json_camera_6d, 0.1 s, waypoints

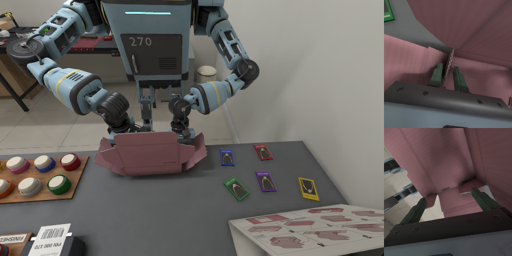R -249 74 683, -5 65 75, -10 75 -66, 109. L -45 123 699, 1 95 30, -100 3 -9, 26. Base. Camera 1374, 3 -72 -69
{"right": {"position": [-0.249, 0.074, 0.683], "rotation": [0.993, 0.112, -0.026, -0.102, 0.748, -0.656], "gripper": 0.109}, "left": {"position": [-0.045, 0.123, 0.699], "rotation": [0.091, 0.299, -0.950, -0.996, 0.032, -0.085], "gripper": 0.026}, "base": [0.000, 0.000, 0.000]}

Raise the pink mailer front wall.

{"right": {"position": [-0.250, 0.078, 0.688], "rotation": [0.993, 0.114, -0.027, -0.105, 0.764, -0.636], "gripper": 0.110}, "left": {"position": [-0.045, 0.125, 0.698], "rotation": [0.098, 0.306, -0.947, -0.995, 0.039, -0.090], "gripper": 0.030}, "base": [0.000, 0.000, 0.000]}
